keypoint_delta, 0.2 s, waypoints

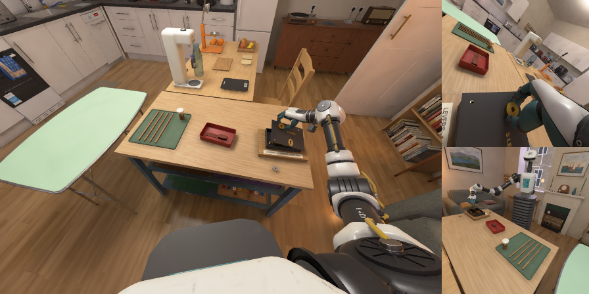R 317 538 552, -22 95 22, -66 -31 68, 24, tips 14 25 125, 23 64 126, 6 63 125, -10 43 56, -22 42 51. Base. Head -9 50. Camera 1424, 0 80 61, 100 0 0

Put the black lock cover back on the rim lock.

R492505507499497502518509482t505535486i497480492m500490496r500500500l501499501 B500500500
